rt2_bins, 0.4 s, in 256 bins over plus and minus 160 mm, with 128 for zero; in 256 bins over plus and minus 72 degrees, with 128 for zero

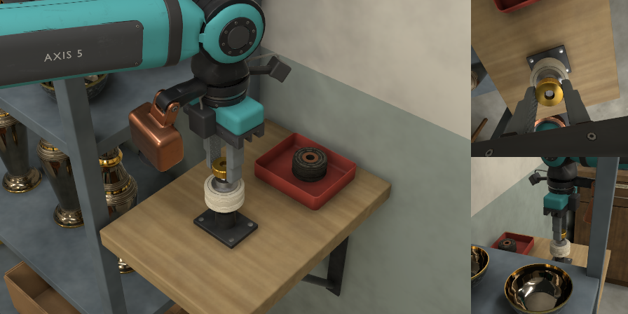R 637 -182 120, 0 0 -100, -6 -100 0, 32. Camera 161 -681 708, 54 54 -64, 70 -71 -1

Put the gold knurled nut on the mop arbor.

0 127 128 129 128 128 136 203
